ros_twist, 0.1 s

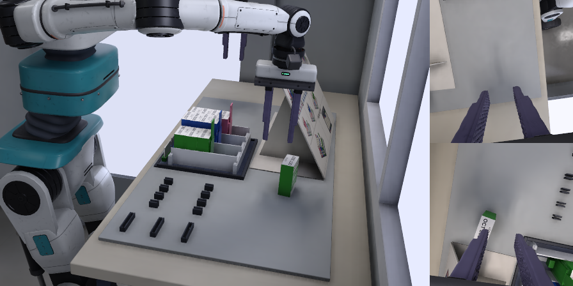R 581 -128 155, -1 -2 -100, -100 -1 1, 44. L 414 377 193, 0 0 -100, -100 7 0, 40. Base. Camera 584 -1228 632, -12 90 -42, 99 15 5

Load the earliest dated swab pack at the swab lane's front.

right_twist: {linear: {x: 0.111, y: 0.014, z: 0.001}, angular: {x: 0.04, y: -0.05, z: -0.72}}
right_gripper: {position: 0.044}
left_twist: {linear: {x: 0.000, y: 0.000, z: 0.000}, angular: {x: 0.00, y: 0.00, z: 0.00}}
left_gripper: {position: 0.040}
cmd_vel: {linear: {x: 0.000, y: 0.000}, angular: {z: 0.00}}
